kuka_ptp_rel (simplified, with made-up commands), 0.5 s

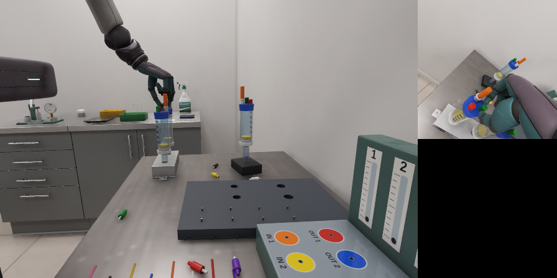R joints -69 39 5 109 -80 37 127, 292 438 224, 5 1 -100, 96 26 5, 6, tips 15 32 123, 15 62 124, 6 43 73, -10 40 65, -21 39 59. Torso joints 882. Base. Camera 594 -337 290, -19 95 -23, 98 19 -3

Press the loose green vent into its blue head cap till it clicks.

PTP_REL {A1 -0.06, A2 0.04, A3 0.00, A4 0.02, A5 -0.06, A6 0.02, A7 0.13}
GRIP(5.3)
SET_thumb({thumb_x 0.1, thumb_y 0.7, thumb_z 0.7})
SET_index({index_x 0.4, index_y -0.4, index_z 0.9})
SET_middle({middle_x 0.1, middle_y 0.0, middle_z 1.6})
SET_ring({ring_x 0.1, ring_y 0.1, ring_z 0.9})
SET_little({little_x -0.3, little_y 0.5, little_z 0.4})
